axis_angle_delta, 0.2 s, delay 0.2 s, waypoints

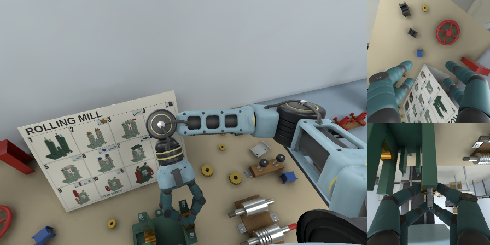R 210 -51 1025, -78 -4 -63, 4 -100 2, 20, tips 19 -18 130, 19 18 131, -19 5 126, -19 -5 126. L 332 400 1130, 0 0 -100, 87 50 0, 57, tips 18 37 131, 19 -36 131, -19 -37 131, -19 37 131. Base. Camera 125 -19 1486, 60 -17 -78, -28 -96 0

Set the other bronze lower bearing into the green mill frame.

right position: 0.3 0.0 -4.9; rotation: 0.02 1.00 -0.02 2.1; gripper: 0.5; thumb: 0.0 2.6 -1.2; index: 0.0 -4.2 -2.9; middle: 0.0 -2.5 -1.7; ring: 0.0 2.5 -1.7
left position: 0.1 0.0 0.0; rotation: -0.34 0.05 -0.94 1.0; gripper: 5.8; thumb: 0.0 0.1 0.0; index: 0.0 0.0 0.0; middle: 0.0 0.0 0.0; ring: 0.0 0.0 0.0
base: 0.0 0.0 0.0
